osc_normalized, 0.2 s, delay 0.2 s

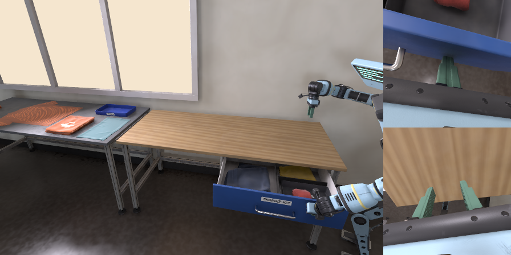R 522 -136 379, -4 9 -100, 30 -95 -10, 50. L 376 527 78, 16 -53 -83, -96 -29 1, 0. Base. Camera 455 1591 1031, 49 -76 -44, -85 -53 -3

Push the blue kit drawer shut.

[0.000, 0.000, 0.000, 0.000, 0.000, 0.000, 0.10, 0.036, -0.118, 0.005, -0.006, -0.007, -0.001, 1.00, 0.000, 0.000, 0.000]
